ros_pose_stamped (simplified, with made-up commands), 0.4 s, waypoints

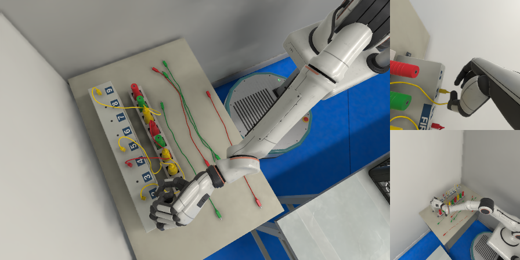R 916 233 199, 75 -51 -42, 62 77 16, 8, tips 24 46 155, 25 88 157, 9 62 105, -14 57 94, -31 56 85. Base. Camera 849 273 891, -20 -25 -95, -89 45 7
pose: {position: {x: 0.9156, y: 0.2334, z: 0.1987}, orientation: {x: 0.321, y: 0.781, z: -0.113, w: 0.525}}
gripper: {position: 0.0083}
thumb: {thumb_x: 0.0243, thumb_y: 0.0455, thumb_z: 0.1549}
index: {index_x: 0.0248, index_y: 0.0884, index_z: 0.1569}
middle: {middle_x: 0.0089, middle_y: 0.0619, middle_z: 0.1054}
ring: {ring_x: -0.0142, ring_y: 0.0568, ring_z: 0.0936}
little: {little_x: -0.0306, little_y: 0.0555, little_z: 0.0846}
base: {forward: 0.0000, left: 0.0000, turn_left: 0.000}

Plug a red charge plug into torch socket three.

pose: {position: {x: 0.8270, y: 0.1836, z: 0.2437}, orientation: {x: 0.103, y: 0.838, z: -0.040, w: 0.535}}
gripper: {position: 0.0084}
thumb: {thumb_x: 0.0242, thumb_y: 0.0456, thumb_z: 0.1549}
index: {index_x: 0.0249, index_y: 0.0885, index_z: 0.1564}
middle: {middle_x: 0.0087, middle_y: 0.0624, middle_z: 0.1052}
ring: {ring_x: -0.0143, ring_y: 0.0571, ring_z: 0.0935}
little: {little_x: -0.0297, little_y: 0.0559, little_z: 0.0841}
base: {forward: 0.0000, left: -0.0001, turn_left: 0.000}
